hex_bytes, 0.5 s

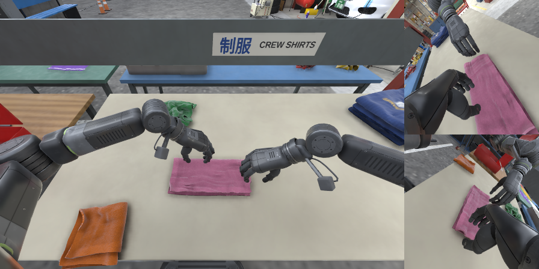R 177 483 234, -3 100 0, -100 -3 7, 43, tips 15 18 124, 21 76 125, 4 76 125, -13 76 122, -28 78 109. L -18 470 298, -2 100 -1, -100 -2 -8, 43, tips 15 -18 124, 21 -76 125, 4 -76 125, -12 -76 122, -27 -78 109. Base. Head 0 45. Camera 1356, 0 75 66, 100 0 0

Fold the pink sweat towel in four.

82A88486D7A58137668C980080080080080080080080080080080080080080080073235385D7BA7EE8948DB800800800800800800800800800800800800800800800800800800800800
